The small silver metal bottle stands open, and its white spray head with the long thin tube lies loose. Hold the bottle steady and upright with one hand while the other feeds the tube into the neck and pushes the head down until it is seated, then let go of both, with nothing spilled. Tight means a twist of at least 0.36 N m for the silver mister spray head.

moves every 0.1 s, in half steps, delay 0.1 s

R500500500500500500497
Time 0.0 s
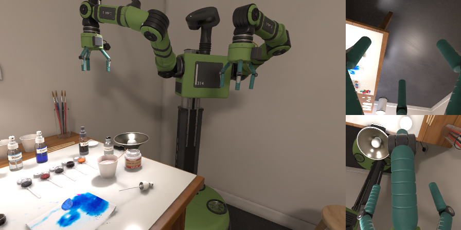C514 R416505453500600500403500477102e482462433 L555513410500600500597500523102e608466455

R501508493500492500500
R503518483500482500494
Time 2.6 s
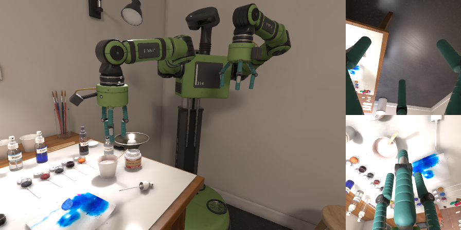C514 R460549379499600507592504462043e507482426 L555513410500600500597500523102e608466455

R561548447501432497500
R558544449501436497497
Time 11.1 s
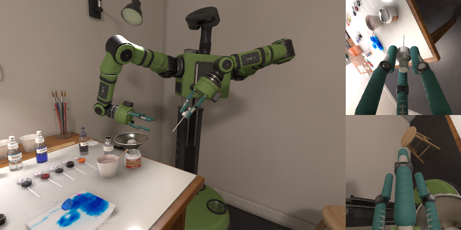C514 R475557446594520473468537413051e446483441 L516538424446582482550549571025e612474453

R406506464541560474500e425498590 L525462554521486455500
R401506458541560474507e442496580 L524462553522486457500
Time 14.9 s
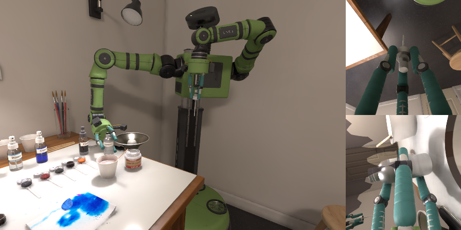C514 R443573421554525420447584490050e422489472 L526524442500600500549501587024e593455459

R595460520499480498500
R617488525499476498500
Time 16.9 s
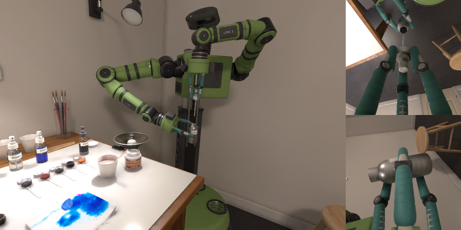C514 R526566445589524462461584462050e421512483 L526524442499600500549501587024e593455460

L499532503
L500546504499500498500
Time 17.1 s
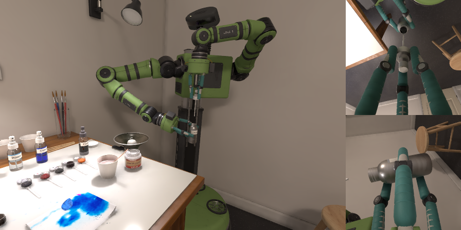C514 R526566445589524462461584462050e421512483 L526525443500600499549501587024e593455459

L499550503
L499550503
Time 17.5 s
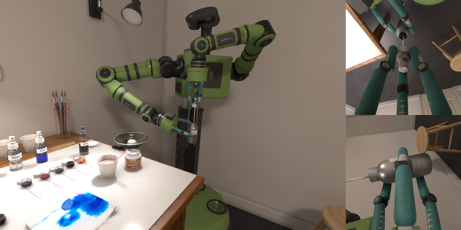C514 R526566444589524462461584463050e421512483 L526534443501600499549500587024e592459458

L500556500
L500554500
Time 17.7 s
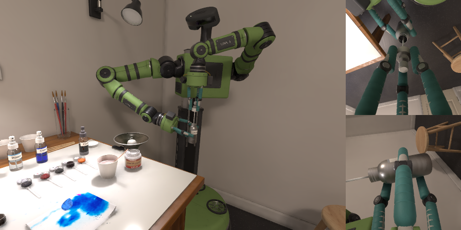C514 R526566445589524462461584463050e421512483 L526538443501600499549501587024e591461457

L500544500
L500526500
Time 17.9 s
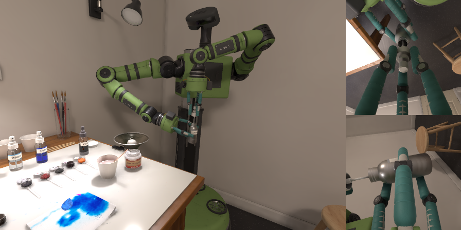C514 R526566444589524462461584463050e421512483 L526544443501600499549500587024e590463455

hold
hold
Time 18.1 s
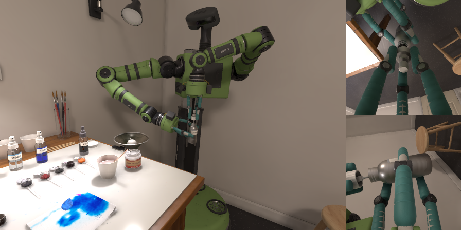C514 R526566444589524462461584463050e421512483 L526547443500600499549500587024e590465455

hold
L499500498
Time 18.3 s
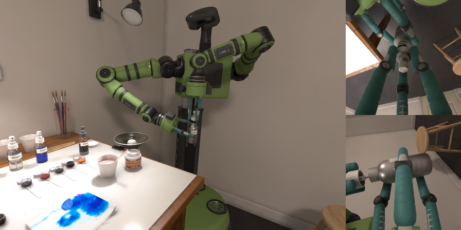C514 R526566445589524462461584463050e421512483 L526547443500600499549501587024e590465455

L498504496499500498500
L498510496501500497500
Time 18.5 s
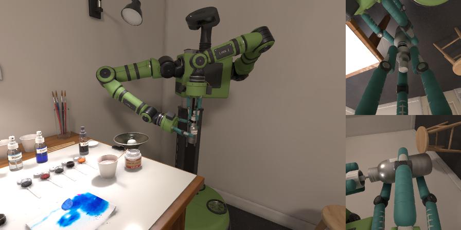C514 R526566445589524462461584463050e421512483 L526547443500600499549501587024e590465455

L498512496
L499514498
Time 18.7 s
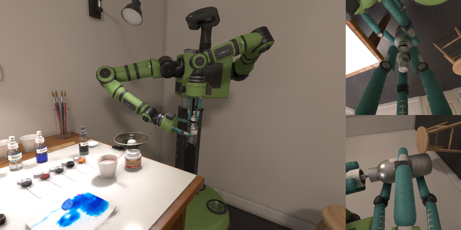C514 R526566445589524462461584463050e421512483 L525548443501600499549500587024e589465455

L500512500
L500510500e496498502
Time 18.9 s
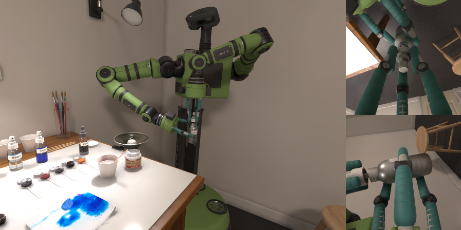C514 R526566444589524462461584463050e421512483 L525549442502600500549500587024e589466454

L500508500
L500508500
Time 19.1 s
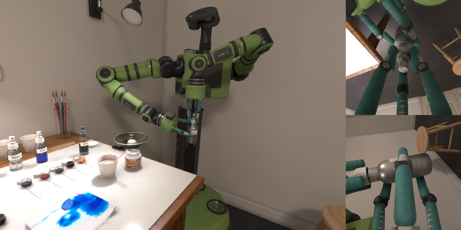C514 R526566444589524462461584463050e421512483 L525550443502600500549500587024e588466454

L500508500
R502498499 L500510500
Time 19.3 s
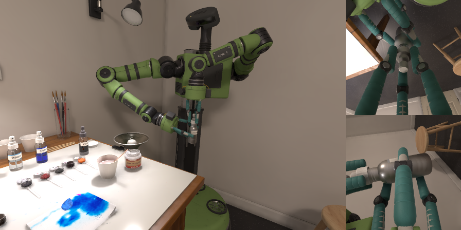C514 R526567445589525462461584463050e421512483 L525550443502600499549500587024e588466454

L500512500
L500510500
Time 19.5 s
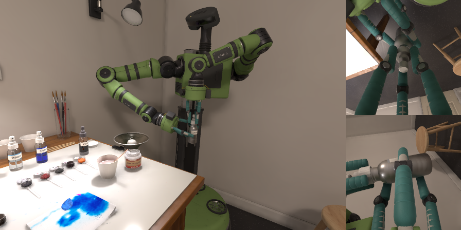C514 R526566444589524462461584463050e421512483 L525551442502600500549500587024e588467454

L500508500
L500506500
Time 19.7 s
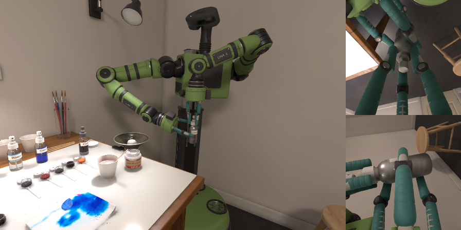C514 R526567444589525462461584463050e421512483 L525552443502600499549500587024e588467454

hold
hold
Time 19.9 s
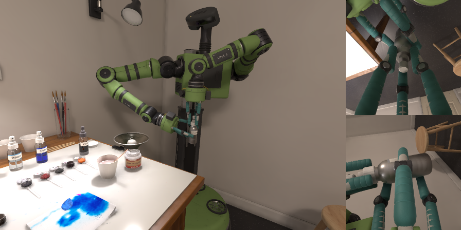C514 R526567444589525462461584463050e421512483 L525552443502600500549500587024e588467454

R500500500500500500500 L500500500
hold
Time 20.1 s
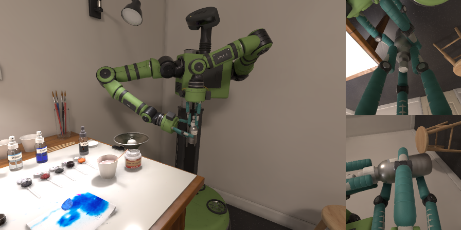C514 R526567444589525462461584463050e421512483 L525553443502600500549500587024e588467454

hold
hold
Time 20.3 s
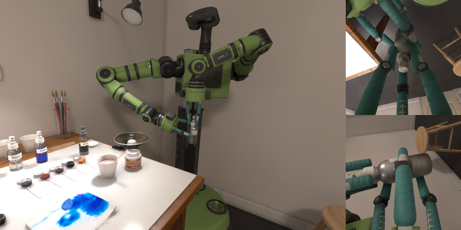C514 R526567444589525462461584463050e421512483 L525552443502600499549500587024e588467454

hold
L500500500
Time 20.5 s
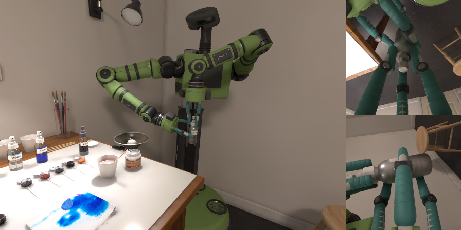C514 R526567444589525462461584463050e421512483 L525552443502600499549500587024e588467454

L500500500500508500500
L500502500500522500500
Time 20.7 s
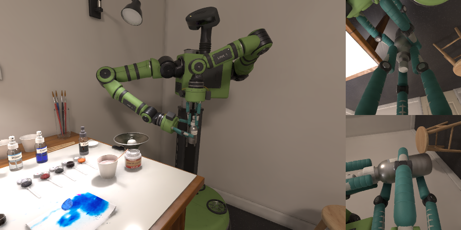C514 R526567444589525462461584463050e421512483 L525553443502600499549500587024e588467454

L500502500500546500500
L500502500502568499500
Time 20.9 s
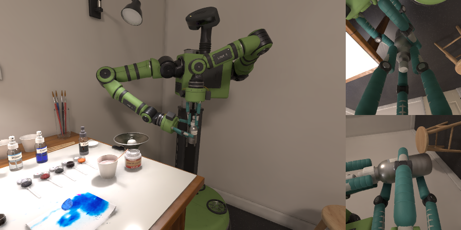C514 R526567444589525462461584463050e421512483 L525553443502600499554500584024e588468454

L500502500502590499500
L500502500502606499500e509522491
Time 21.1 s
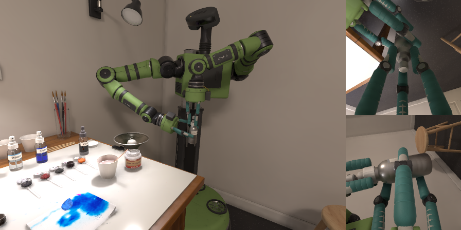C514 R526567444589525462461584463050e421512483 L525553443502600499569499572024e589469453

L500502500502614499500
L500502500502618499500
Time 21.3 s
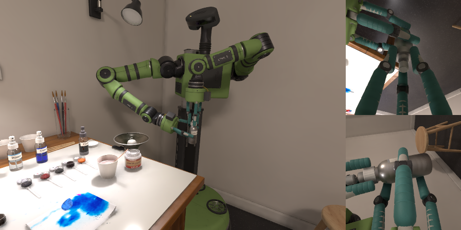C514 R526567444589525462461584463050e421512483 L525553443502600499584499555024e590472452

L500502500502620499500e507524492
L500502500502620499500
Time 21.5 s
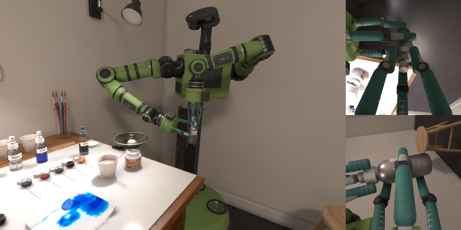C514 R526567444589525462461584463050e421512483 L525553443502600499599499512024e590474451

L500502500502620499500
L500502500502620499500e505516496
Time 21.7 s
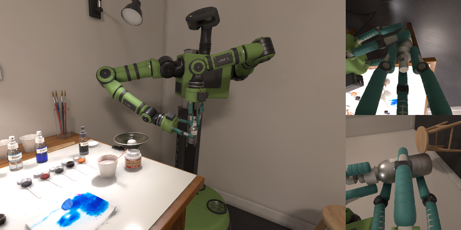C514 R526567444589525462461584463050e421512483 L525553443501600499597498474024e591476451

L500502500504620498500
L500502500504620498500
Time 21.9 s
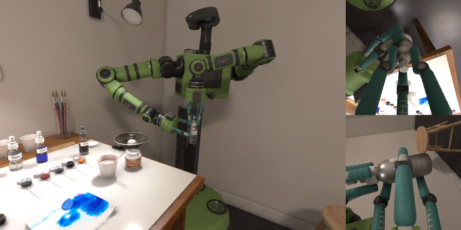C514 R526567444589525462461585464050e421512483 L525553443501600499580499441024e592478450

L500502500502620499500
L500502500502620499500e503516496
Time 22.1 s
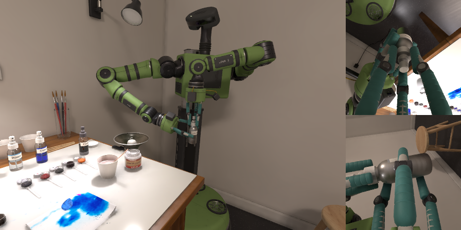C514 R526567444589525462461585464050e421512483 L525553443501600499553499415024e592479450

L500502500502620499500
L500502500502620499500
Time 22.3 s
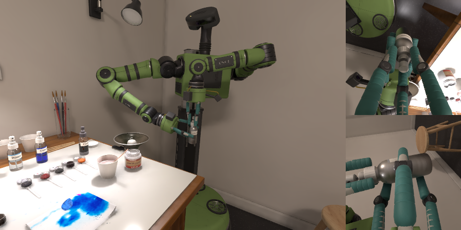C514 R526567444589525462461585464050e421512483 L525553443501600499518499402024e593481449

L500502500501620497500
L500502500501620497500e499512498
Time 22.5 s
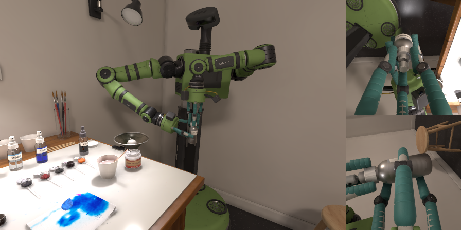C514 R526567444589524462461585463050e421512483 L525553443501600499490499401024e593482449

L500502500501620497500
L500502500502620499500
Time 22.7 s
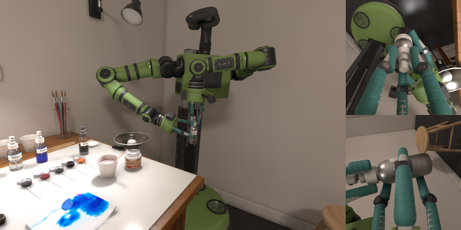C514 R526567444589524462461584463050e421513483 L525553443501600499445500416024e594484449

L500502500502620499500e499510498
L500502500502620499500
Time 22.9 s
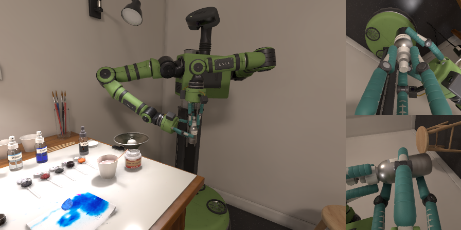C514 R526567444589524462461584463050e421513483 L525553443501600499424500435024e594485449

L500502500501620497500
L500502500501622497500
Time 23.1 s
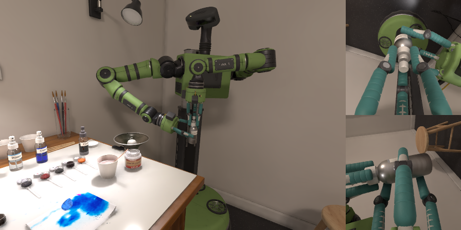C514 R526567444589525462461584463050e421512483 L525553443501600500403501476024e594486449

L500502500502622499500e497508499
L502502499502620499500
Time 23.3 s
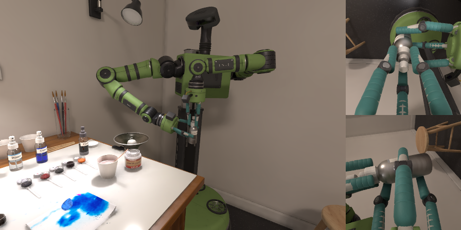C514 R526567444589524462461584463050e421513483 L525553443501600499401501514024e594487448

L502502499502608499500
L502502499502586499500
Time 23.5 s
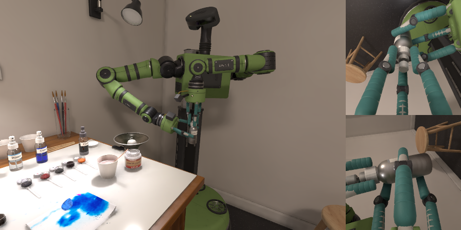C514 R526567444589525462461584463050e421513483 L525553443501600500413501550024e594487448

L500502500502556499510
L500502500500528500508
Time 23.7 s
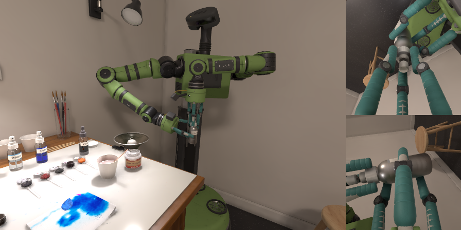C514 R526567444589525462461584463050e421512483 L525553443501600500428501569024e594488448

hold
hold
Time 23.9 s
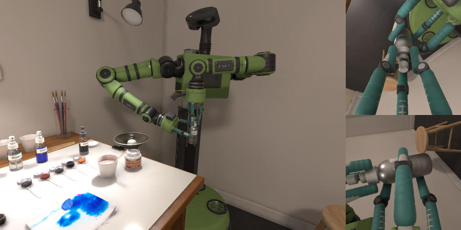C514 R526567444589525462461584463050e421512483 L525553443501600500441501581024e594489448

hold
hold
